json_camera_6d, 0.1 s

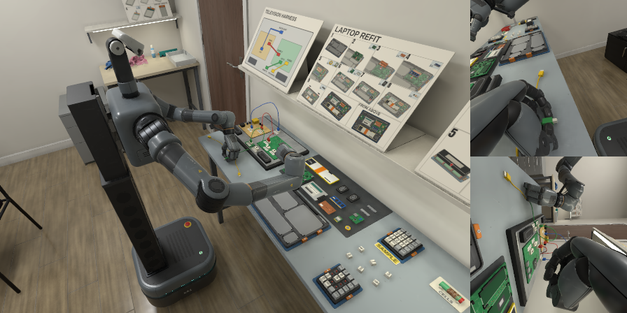R 246 3 1203, 53 11 84, -66 -57 49, 0, tips 13 47 105, 24 46 107, 6 44 75, -13 40 67. L -43 19 1399, -26 85 45, -61 -51 61, 0, tips 18 -33 107, 25 -55 109, 6 -44 75, -13 -40 67. Base. Camera 877, -6 -78 -62
{"right": {"position": [0.246, 0.003, 1.203], "rotation": [-0.537, 0.811, 0.232, -0.659, -0.575, 0.485], "gripper": 0.000, "thumb": [0.013, 0.047, 0.105], "index": [0.024, 0.046, 0.107], "middle": [0.006, 0.044, 0.075], "ring": [-0.013, 0.040, 0.067]}, "left": {"position": [-0.043, 0.019, 1.399], "rotation": [-0.747, 0.117, -0.655, -0.611, -0.511, 0.605], "gripper": 0.000, "thumb": [0.018, -0.033, 0.107], "index": [0.025, -0.055, 0.109], "middle": [0.006, -0.044, 0.075], "ring": [-0.013, -0.040, 0.067]}, "base": [0.000, 0.000, 0.000]}

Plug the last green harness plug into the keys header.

{"right": {"position": [0.246, 0.003, 1.203], "rotation": [-0.537, 0.811, 0.232, -0.659, -0.575, 0.485], "gripper": 0.000, "thumb": [0.017, 0.042, 0.107], "index": [0.024, 0.050, 0.108], "middle": [0.006, 0.044, 0.074], "ring": [-0.013, 0.040, 0.067]}, "left": {"position": [-0.043, 0.020, 1.400], "rotation": [-0.746, 0.116, -0.656, -0.611, -0.511, 0.604], "gripper": 0.000, "thumb": [0.018, -0.037, 0.106], "index": [0.024, -0.051, 0.106], "middle": [0.006, -0.044, 0.073], "ring": [-0.013, -0.040, 0.065]}, "base": [0.000, 0.000, 0.000]}
